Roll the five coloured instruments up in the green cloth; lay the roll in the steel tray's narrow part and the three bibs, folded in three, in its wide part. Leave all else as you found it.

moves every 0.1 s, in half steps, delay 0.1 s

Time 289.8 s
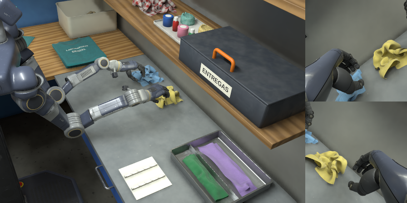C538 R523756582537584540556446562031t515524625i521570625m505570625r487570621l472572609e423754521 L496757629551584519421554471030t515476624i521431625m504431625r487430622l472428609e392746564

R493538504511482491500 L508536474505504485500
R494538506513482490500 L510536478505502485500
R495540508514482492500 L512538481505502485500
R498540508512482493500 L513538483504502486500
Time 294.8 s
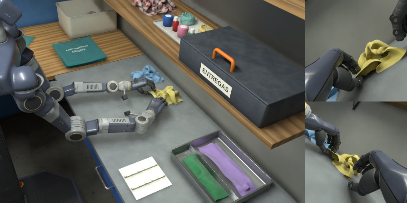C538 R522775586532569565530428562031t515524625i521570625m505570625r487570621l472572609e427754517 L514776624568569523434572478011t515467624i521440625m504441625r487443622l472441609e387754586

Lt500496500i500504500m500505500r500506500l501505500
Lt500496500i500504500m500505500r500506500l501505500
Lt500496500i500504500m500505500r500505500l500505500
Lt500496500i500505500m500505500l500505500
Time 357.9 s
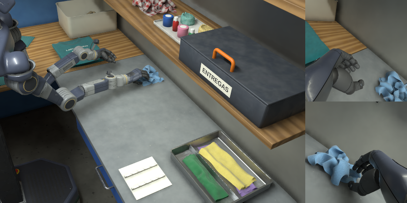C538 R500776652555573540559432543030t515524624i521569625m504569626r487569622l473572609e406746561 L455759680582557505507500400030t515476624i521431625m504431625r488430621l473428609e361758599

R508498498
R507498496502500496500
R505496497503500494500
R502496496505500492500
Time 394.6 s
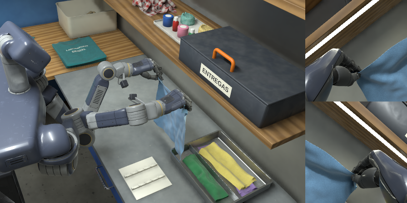C538 R545697492558570541558429540000t515543624i521551626m503545625r488547622l473549609e437716487 L522697538567570523433571477000t514454623i523449626m502452625r488453622l472452610e440747501

B504442500
B503445500
B503449500
L496498500 B503454500
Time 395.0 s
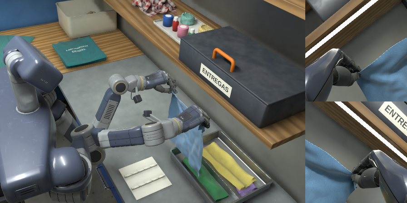C538 R558697470558570541558429540000t515543624i521551626m503545625r488547622l473549609e451716464 L535697516567571523433571477000t514454623i523449626m502452625r488453622l472452610e454747478

B503459500
B502465500
B501471500
B501476500
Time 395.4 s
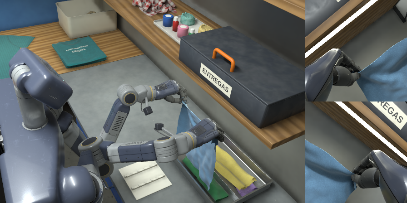C538 R568697453558570541558429540000t515543624i521551626m503545625r488547622l473549609e462716445 L545697499567571523433571477000t514454623i523449626m502452625r488453622l472452610e465747459

R495498503 B501482500
B501489500
hold
hold
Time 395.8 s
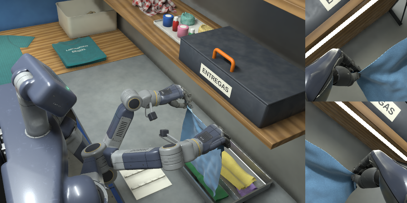C538 R571697448558570541558429540000t515543624i521551626m503545625r488547622l473549609e465716440 L548697494567571523433571477000t514454623i523449626m502452625r488453622l472452610e468747454

hold
hold
hold
hold
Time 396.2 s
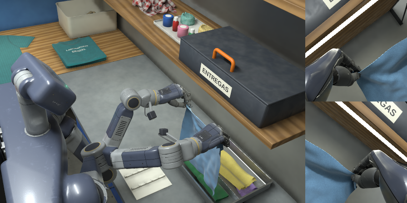C538 R570697449558570541558429540000t515543624i521551626m503545625r488547622l473549609e465716440 L547697495567570523433571477000t514454623i523449626m502452625r488453622l472452610e468747455

hold
hold
hold
hold
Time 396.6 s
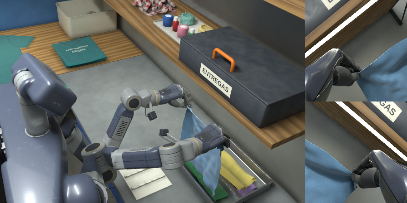C538 R570697449558570541558429540000t515543624i521551626m503545625r488547622l473549609e465716440 L547697495567570523433571477000t514454623i523449626m502452625r488453622l472452610e468747454

hold
hold
hold
hold
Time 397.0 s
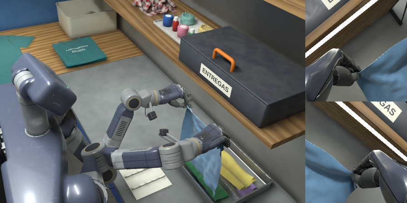C538 R570697449558570541558429540000t515543624i521551626m503545625r488547622l473549609e465716440 L547697495567570523433571477000t514454623i523449626m502452625r488453622l472452610e468747454

hold
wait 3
R509498504500498500500 L505500501500498500500
R522496510500496500500 L515500505500496500500
R534496515502494499500 L525500511502494499500
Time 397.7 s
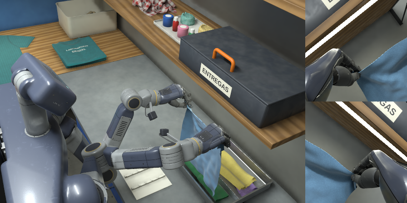C538 R571697449558570541557429541000t515543624i521551626m503545625r488547622l473549609e466716440 L548697495567571523433571477000t514454623i523449626m502452625r488453622l472452610e468747454

R542496519502494499500 L531502517501494497500
R543496521501496497500e538488501 L535502519501496497500
R543496521 L535502519501496497500
R542496524502498499500 L536500521
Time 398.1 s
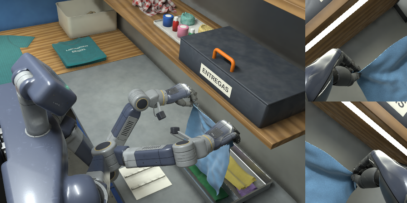C538 R580697454557570544555428543000t515543624i521551626m503545625r488547622l473549609e474714441 L555698499567570526435572475000t514454623i523449626m502452625r488453622l472452610e470746455

R542496524503498498500 L539500523
R542496524 L542500524502500499500
R541496522e525490499 L542500524
R539496523501502497500e527486498 L542500524501500497500
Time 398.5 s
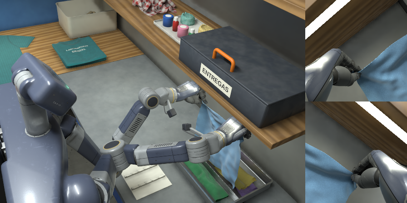C538 R590696460557569545554428543000t515543624i521551626m503545625r488547622l473549609e482712440 L564698504567569527436572474000t514454623i523449626m502452625r488453622l472452610e473742458

R540498525e530488496 L542498524
R542500524e534488494 L540498525
R542500524500500500500 L542500524
R542500524 L542502524
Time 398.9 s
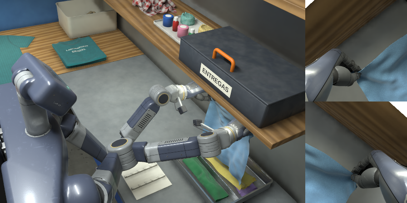C538 R601696466558569545554427542000t515543624i521551626m503545625r488547622l473549609e490708439 L575699511568569527436573474000t514454623i523449626m502452625r488453622l472452610e479737462

R542500524500500500500 L542502524501500502500
R541502522 L540502525499500503500
R539504523499500503500 L539504523
R533508520 L535508519498500501500
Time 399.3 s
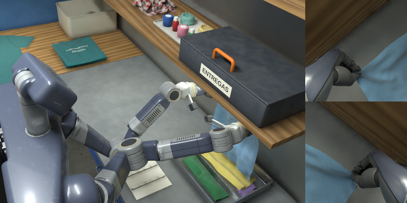C538 R611697472557569544555428543000t515543624i521551626m503545625r488547622l473549609e498705436 L585700517567570527435572474000t514454623i523449626m502452625r488453622l472452610e483731466

R525508515e525484492 L527508514
R515508510500500500500e518488494 L515506510
R508504505498500501500e515496494 L508504505501500502500
R503500501
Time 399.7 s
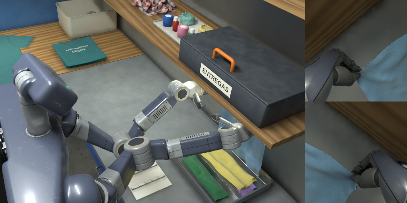C538 R617699475556571544556429543000t515543624i521551626m503545625r488547622l473549609e502703435 L591702520566571526435571474000t514454623i523449626m502452625r488453622l472452610e485728468

hold
hold
hold
hold
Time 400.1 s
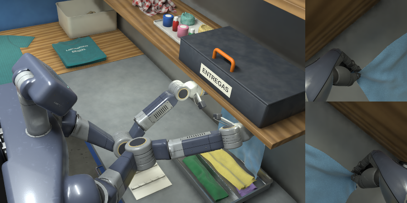C538 R617699475556571543556430544000t515543624i521551626m503545625r488547622l473549609e502703435 L591702520565571526434571474000t514454623i523449626m502452625r488453622l472452610e485728469

hold
hold
L499496498
hold
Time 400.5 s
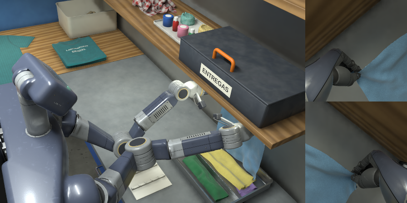C538 R617699475556571543556429544000t515543624i521551626m503545625r488547622l473549609e502703435 L591702520565571526434571474000t514454623i523449626m502452625r488453622l472452610e485728469

hold
hold
hold
hold
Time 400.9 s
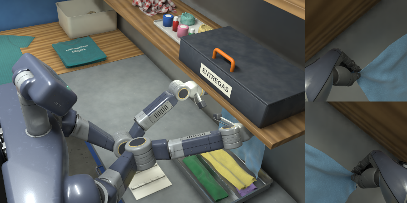C538 R617699475556571543556429544000t515543624i521551626m503545625r488547622l473549609e502703435 L592702520565571526434571474000t514454623i523449626m502452625r488453622l472452610e485727469

hold
hold
hold
hold
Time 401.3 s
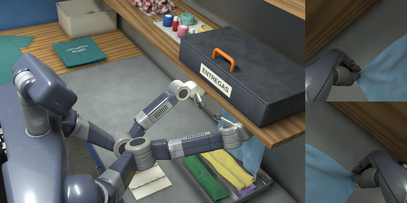C538 R617699475556571543556429544000t515543624i521551626m503545625r488547622l473549609e502703435 L591702520565571526434571474000t514454623i523449626m502452625r488453622l472452610e485727469

hold
hold
hold
hold
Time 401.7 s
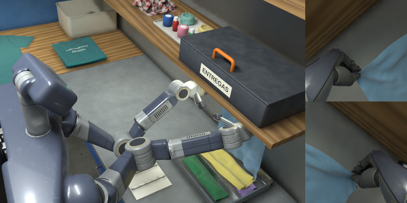C538 R617699475556571543556429544000t515543624i521551626m503545625r488547622l473549609e502703435 L591702520565571526434571474000t514454623i523449626m502452625r488453622l472452610e485727469

hold
hold
hold
R494504497 L494504497
R490510492 L489510493
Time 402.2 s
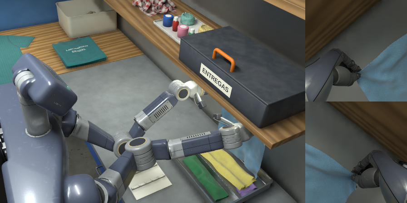C538 R617699475556571543556429544000t515543624i521551626m503545625r488547622l473549609e502703435 L591702520565571526434571474000t514454623i523449626m502452625r488453622l472452610e485727469

R487516489 L487516489
R484520489 L486520488
R481520488 L483520487
R481520488 L481520488
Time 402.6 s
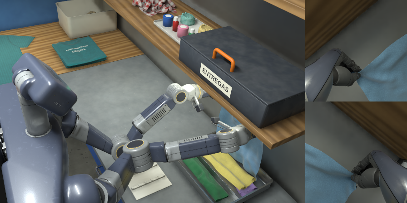C538 R615703473556571543556429544000t515543624i521551626m503545625r488547622l473549609e499708436 L589706518566571526434571474000t514454623i523449626m502452625r488453622l472452610e482733466

R479518489 L479518489
R478520487 L479518489e486518485
R478518487 L478520487
R479518489 L478518487
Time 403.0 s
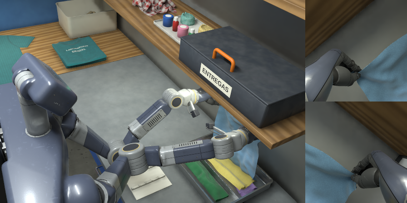C538 R611707471556571543556429543000t515543624i521551626m503545625r488547622l473549609e496712436 L585710516566571526434571474000t514454623i523449626m502452625r488453622l472452610e479736464

R481518488 L479518489
R481520488 L481520488
R481520488e486514499 L481520488
R481520488e486514499 L479518489
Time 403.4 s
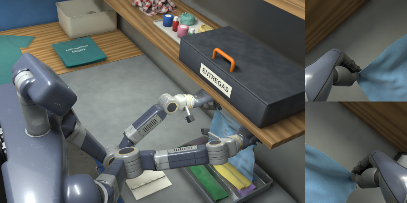C538 R607712469556571543556429543000t515543624i521551626m503545625r488547622l473549609e492716436 L581714513566571526434571474000t514454623i523449626m502452625r488453622l472452610e475741462

R479518489e485518498 L479518489
R479520489e486518496 L481520488
R482520490 L482520490
R482520490 L482520490
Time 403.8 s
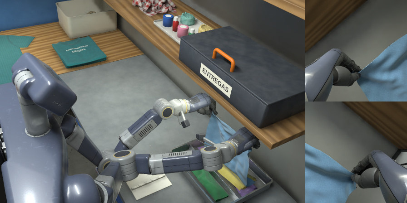C538 R603717466556571543556429544000t515543624i521551626m503545625r488547622l473549609e488720436 L577719511566571526434571474000t514454623i523449626m502452625r488453622l472452610e470746460

R482520490 L482520490
R482520490 L484520489
R485518490 L485518490
R488516491 L487516494
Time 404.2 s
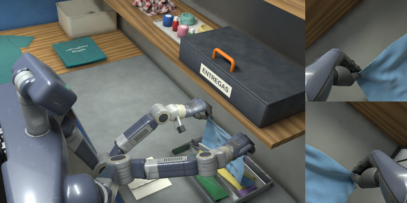C538 R599722464556571543556429544000t515543624i521551626m503545625r488547622l473549609e484726434 L573724509566571526434571474000t514454623i523449626m502452625r488453622l472452610e465750459

R490512494 L490512494
R492508495 L492508495
R495504496 L495504496
hold
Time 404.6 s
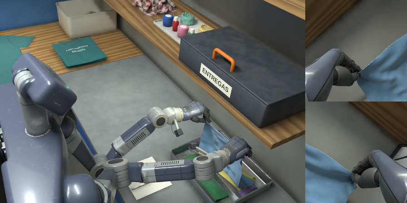C538 R597725463556571543556429543000t515543624i521551626m503545625r488547622l473549609e482728433 L571727508566571526434571474000t514454623i523449626m502452625r488453622l472452610e462752459

hold
hold
hold
R497498499
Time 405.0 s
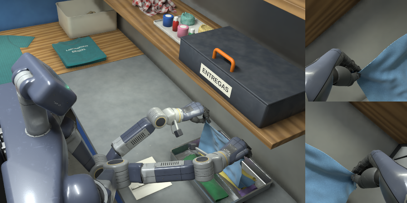C538 R597725463556571543556429544000t515543624i521551626m503545625r488547622l473549609e482728433 L571727508565571526434571474000t514454623i523449626m502452625r488453622l472452610e462752459

hold
hold
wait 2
R495502496 L494502497
R492508495 L489508493
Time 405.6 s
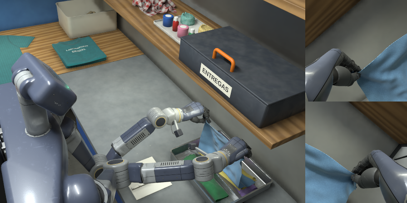C538 R597725463556571543556429544000t515543624i521551626m503545625r488547622l473549609e482728433 L571727508565571526434571474000t514454623i523449626m502452625r488453622l472452610e462752459

R490514494 L485514490
R490516494e491510496 L483516491
R494518497e496506498 L487518494
R501520502 L494518497
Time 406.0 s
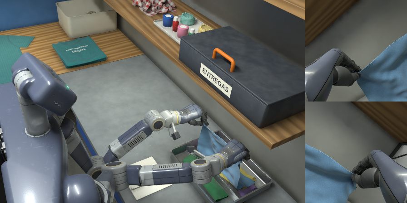C538 R596728462556571543556429544000t515543624i521551626m503545625r488547622l473549609e480730432 L569730506565571526434571474000t514454623i523449626m502452625r488453622l472452610e459754458

R511516507 L504516502
R518510508 L513512506
R519510509 L517512509
R519514509 L515514510
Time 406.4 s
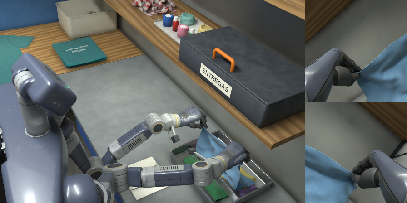C538 R598732464555571543556430544000t515543624i521551626m503545625r488547622l473549609e482731431 L570734507566571526434571474000t514454623i523449626m502452625r488453622l472452610e458755458

R516516511 L515514510
R515516510 L517516509
R515516510 L517516509
R516516507 L515516510
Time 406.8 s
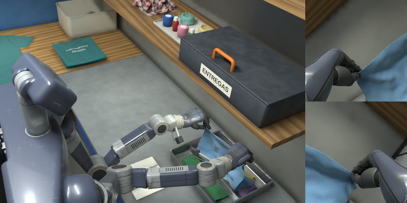C538 R603736466555571544556429544000t515543624i521551626m503545625r488547622l473549609e486731430 L574738510565571526434570474000t514454623i523449626m502452625r488453622l472452610e460754460

R516516507 L515516510
R517516509 L517516509
R515518510 L517518509
R514518508 L515518510
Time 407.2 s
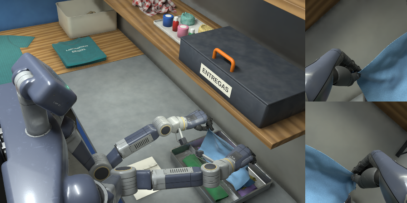C538 R606740468555571543556430544000t515543624i521551626m503545625r488547622l473549609e489732428 L578742512565571526434570474000t514454623i523449626m502452625r488453622l472452610e461753461

R514518508e519496496 L514518508
R514518508 L514518508
R514516508 L514518508
R515518510 L514518508
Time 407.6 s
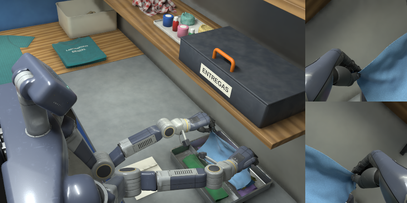C538 R610744470555571543556430544000t515543624i521551626m503545625r488547622l473549609e492732427 L582746514565571526434570474000t514454623i523449626m502452625r488453622l472452610e463752463

R515518510 L515516510
R514516508 L515516510
R513514506 L513516506
R510512506 L510512506
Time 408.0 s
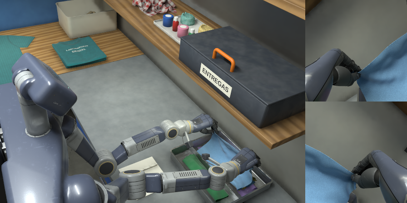C538 R614749473555571543556430544000t515543624i521551626m503545625r488547622l473549609e497732425 L586751516565571526434571474000t514454623i523449626m502452625r488453622l472452610e466750466

R506508503 L508508505
R504506502 L504506502
hold
hold
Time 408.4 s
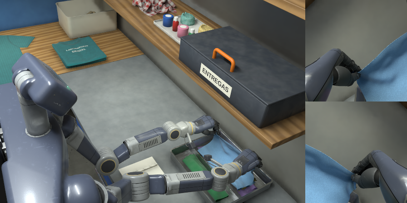C538 R616751474555571543556430544000t515543624i521551626m503545625r488547622l473549609e499732424 L588753517565571526434570474000t514454623i523449626m502452625r488453622l472452610e467749467

hold
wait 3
R497496499
hold
hold
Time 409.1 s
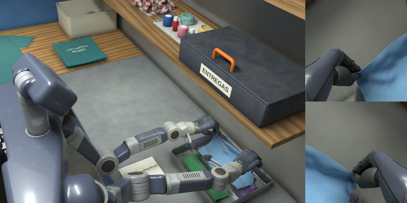C538 R616751474556571543556429544000t515543624i521551626m503545625r488547622l473549609e499732424 L588753517565571526434571474000t514454623i523449626m502452625r488453622l472452610e467749467

hold
R502504499 L502506499
R503512501 L504512500
R502518499 L503518501
R501522497 L500522500
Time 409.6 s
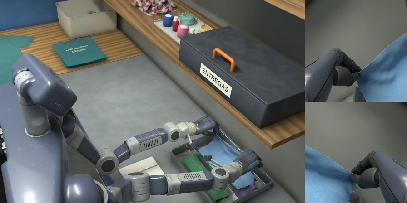C538 R617753474556571543556429544000t515543624i521551626m503545625r488547622l473549609e500733422 L589755517565571526434571474000t514454623i523449626m502452625r488453622l472452610e467749467

R496524498498500504500 L496524498498500504500
R491524496494500506500 L492520495497500506500
R486520492496500505500 L488516491498500508500
R482518490496500505500 L483516491498500508500
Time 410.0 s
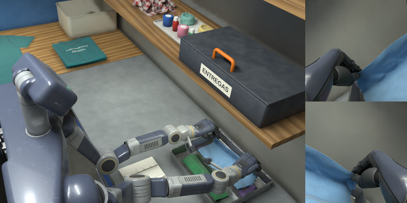C538 R616758474554573542558432545000t515543624i521551626m503545625r488547622l473549609e500733422 L588760517564573525432569473000t514454623i523449626m502452625r488453622l472452610e466749467

R481516488494500506500e489498509 L482514490497500506500
R479516489495500508500 L481514488497500506500
R479514489497500506500 L482512490497500506500
R479514489494500506500 L482512490498500508500
